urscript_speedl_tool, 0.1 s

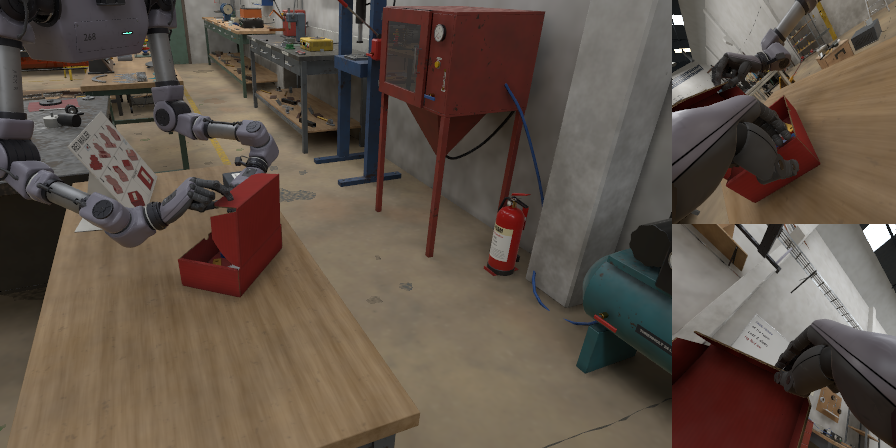R -251 442 983, 93 30 22, 30 -95 5, 0, tips 16 43 123, 21 57 126, 5 59 127, -12 43 56, -28 40 51. L -275 585 1213, -10 93 -34, 29 36 89, 31, tips 15 -24 125, 23 -70 125, 5 -70 126, -11 -40 66, -27 -38 60. Base. Camera 1447, 1 45 89, 100 -1 0

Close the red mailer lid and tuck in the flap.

speedl(in_tool([0.013, 0.029, -0.024, 0.39, 0.06, 0.22]), a=5) # right
rq_move(255) # right
set_thumb([0.000, 0.000, 0.000]) # right
set_index([0.000, 0.000, 0.000]) # right
set_middle([0.000, 0.000, 0.000]) # right
set_ring([0.000, 0.000, 0.000]) # right
set_little([0.000, 0.000, 0.000]) # right
speedl(in_tool([0.000, 0.000, 0.000, 0.00, 0.00, 0.00]), a=5) # left
rq_move(177) # left
set_thumb([0.000, 0.000, 0.000]) # left
set_index([0.000, 0.000, 0.000]) # left
set_middle([0.000, 0.000, 0.000]) # left
set_ring([0.000, 0.000, 0.000]) # left
set_little([0.000, 0.000, 0.000]) # left
set_base([0.000, 0.000, 0.00])
